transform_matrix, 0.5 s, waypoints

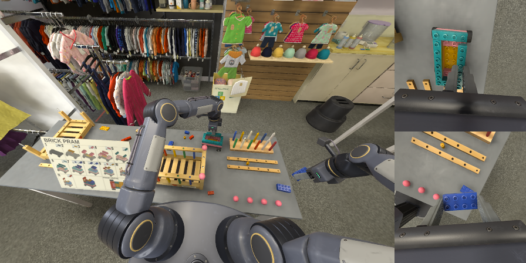R 303 -402 235, 23 12 -97, 49 -87 1, 63. L 585 -43 104, -1 -8 -100, 99 -12 0, 9. Base. Camera 48 6 769, 62 6 -78, 10 -100 0
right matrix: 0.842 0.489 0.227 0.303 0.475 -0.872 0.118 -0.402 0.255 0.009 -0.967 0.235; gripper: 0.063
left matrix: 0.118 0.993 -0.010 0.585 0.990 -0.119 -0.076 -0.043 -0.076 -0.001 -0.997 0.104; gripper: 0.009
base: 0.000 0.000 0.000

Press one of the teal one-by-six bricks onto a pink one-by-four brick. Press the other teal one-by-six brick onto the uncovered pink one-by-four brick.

right matrix: 0.842 0.489 0.226 0.303 0.475 -0.872 0.118 -0.401 0.255 0.009 -0.967 0.235; gripper: 0.051
left matrix: 0.118 0.993 -0.004 0.584 0.993 -0.118 -0.021 -0.037 -0.021 -0.001 -1.000 0.100; gripper: 0.000
